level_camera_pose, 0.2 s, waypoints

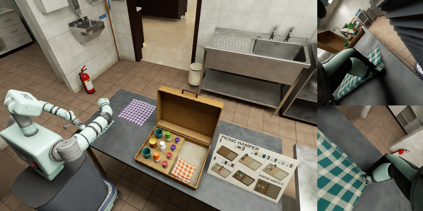R -554 1126 1029, 17 98 -11, -82 20 54, 0, tips 14 31 106, 18 41 105, 6 39 106. L -658 1126 843, 18 98 -9, -89 20 40, 0, tips 12 -32 105, 18 -40 105, 2 -38 105. Base. Camera 1944, -3 70 71, 100 5 0
R361782507517598489418520554000t500500500i500500500m500500500 L336781461518598491411520540000t500500500i500500500m500500500 B500500500

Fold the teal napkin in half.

R362782507517598489418520554000t501525490i498486493m498492495 L336782460t504476490i498514492m503507496
